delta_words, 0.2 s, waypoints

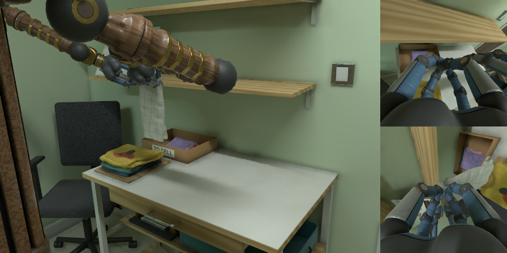R -162 192 1432, 34 52 78, -85 52 2, 2, tips 0 -11 177, 13 3 178, 2 11 177, -11 -2 177. L -239 192 1493, 82 47 32, 55 -82 -19, 2, tips 0 12 177, 11 3 175, -2 -10 176, -13 -1 177. Base. Camera 617, -1 28 96, 100 4 0

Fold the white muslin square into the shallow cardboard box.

R near 1 tipaway 0 close 2t500521485i468497477m498469477r531502477 L up 1 near 1 tipaway 0 close 2t500480486i474497481m502528479r531501478 B505503500
